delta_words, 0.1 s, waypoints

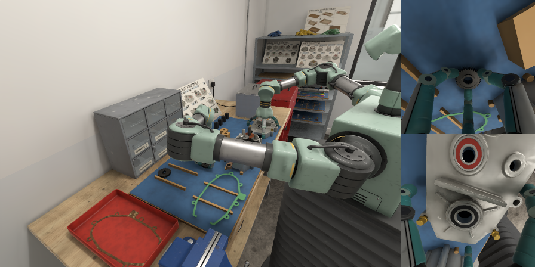R 335 531 995, 1 100 1, 71 0 -71, 142, tips 0 -99 136, 86 49 135, -85 49 136. L -4 538 713, 0 100 0, 50 0 87, 41, tips 0 28 146, 25 -14 146, -25 -14 146. Base. Camera 567, -3 47 88, 100 6 0

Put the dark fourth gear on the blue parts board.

R right 1 away 1 tipaway 0i500500500m500500500 L up 1 tipaway 0 close 15t500488495i488508495m513508495 B500500500
